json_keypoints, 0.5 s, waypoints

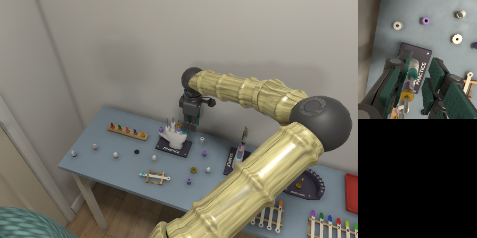R 719 -333 966, 1 0 -100, -96 27 0, 26. Base. Camera -42 -338 1824, 67 5 -74, 8 -100 0
{"arm": {"points": [718.5, -333.3, 1085.8, 741.5, -339.4, 965.9, 696.9, -327.0, 965.7]}, "base": [0.0, 0.0, 0.000]}

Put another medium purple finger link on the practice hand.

{"arm": {"points": [697.8, -406.5, 1004.0, 723.0, -413.5, 884.0, 672.7, -399.6, 883.9]}}
